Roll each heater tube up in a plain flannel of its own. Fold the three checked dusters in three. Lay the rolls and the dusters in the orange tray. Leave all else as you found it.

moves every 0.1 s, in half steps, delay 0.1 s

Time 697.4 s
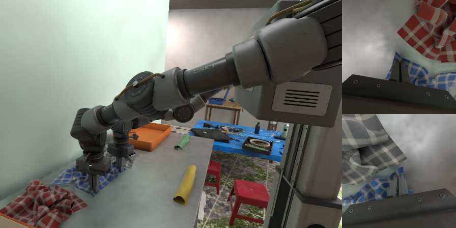C512 R450612441500600500592501460003e514539465 L437612401500600500401500517003e486515372

Re469460511
Re471460507
Re472460503
Re475462498
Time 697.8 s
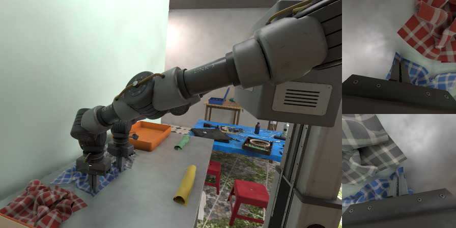C512 R450612441500600500592500460003e508530467 L437612401500600500401500517003e486515372

Re477464494
Re483470493 L500498498
R502498498500498500500 L500496498500502500500e499504492
R503492495500494500500 L499490496500504500500e497508482
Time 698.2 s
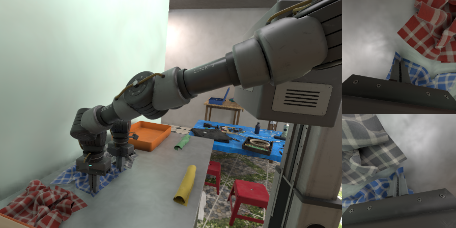C512 R450612441500600500592500460003e505525466 L437612401500600500402500517003e486515372

R505486491500492500500 L503484491500508502500e494510473
R506478489500490500500 L510478486500512500500
R508474489500488500500 L519476481500512498500
R508470489500490500500 L517474481500510498500
